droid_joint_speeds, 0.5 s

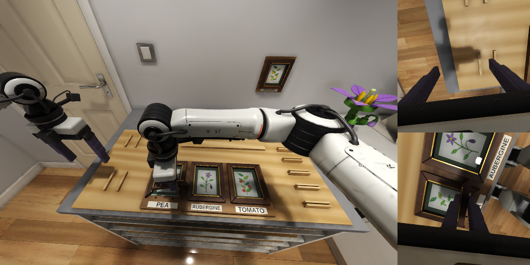R joints 85 -3 -88 91 -95 93 -5, 356 95 77, 0 0 -100, -99 -16 0, 19. L joints 121 73 -123 104 -82 85 28, 419 409 113, 0 0 -100, -1 -100 0, 116. Torso joints 387. Base. Head 3 43. Camera 153 4 501, 73 3 -68, 4 -100 0

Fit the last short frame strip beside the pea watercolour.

[-0.06, -0.15, -0.07, -0.03, -0.06, -0.04, 0.41, 0.94, 0.00, 0.00, 0.00, 0.00, 0.00, 0.00, 0.00, 0.10, 0.000, 0.000, 0.000, 0.000, 0.00, 0.00]
